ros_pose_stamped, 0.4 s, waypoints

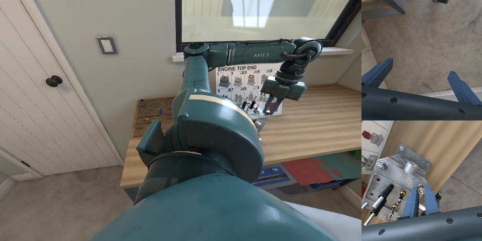R -208 -543 178, 0 0 -100, -92 39 0, 12. L 488 53 224, 0 0 -100, 0 100 0, 110. Base. Head -77 40. Camera 47 -82 456, 17 -75 -64, -98 -22 0
right_pose: {position: {x: -0.2082, y: -0.5427, z: 0.1784}, orientation: {x: 0.550, y: -0.835, z: 0.001, w: 0.003}}
right_gripper: {position: 0.0121}
left_pose: {position: {x: 0.4878, y: 0.0532, z: 0.2242}, orientation: {x: 0.000, y: 1.000, z: 0.000, w: 0.000}}
left_gripper: {position: 0.1100}
base: {forward: 0.0000, left: 0.0000, turn_left: 0.000}
head: {pan: -1.351, tilt: 0.697}

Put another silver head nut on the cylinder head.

right_pose: {position: {x: -0.2064, y: -0.5445, z: 0.1768}, orientation: {x: 0.384, y: -0.923, z: 0.001, w: -0.001}}
right_gripper: {position: 0.0274}
left_pose: {position: {x: 0.4881, y: 0.0528, z: 0.2241}, orientation: {x: 0.000, y: 1.000, z: 0.000, w: 0.000}}
base: {forward: 0.0001, left: 0.0000, turn_left: 0.000}
head: {pan: -1.348, tilt: 0.697}
